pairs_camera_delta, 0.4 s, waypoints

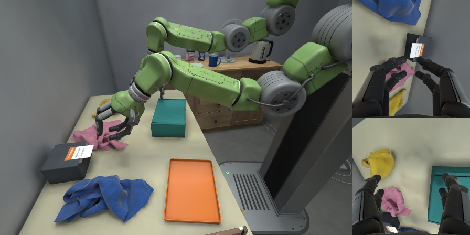R -135 -129 761, -27 78 56, 96 26 11, 126, tips 19 -73 147, 18 73 147, -18 73 147, -18 -73 147. L -213 39 502, -69 65 31, -67 -41 -62, 20, tips 19 18 146, 18 -18 147, -18 -18 147, -18 18 147. Base. Camera 1179, 0 -82 -57

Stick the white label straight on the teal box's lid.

R: position x=+0 y=+0 z=+0 thumb thumb_x=+0 thumb_y=-1 thumb_z=+0 index index_x=+0 index_y=+0 index_z=+0 middle middle_x=+0 middle_y=+0 middle_z=+0 ring ring_x=+0 ring_y=+0 ring_z=+0 | L: position x=-44 y=+34 z=-5 rotation rx=-6.7 ry=+4.3 rz=+2.0 grip=+1 index index_x=+0 index_y=+0 index_z=+0 middle middle_x=+0 middle_y=+0 middle_z=+0 ring ring_x=+0 ring_y=+0 ring_z=+0 | base forward=+0 left=+0 turn_left=+0.0
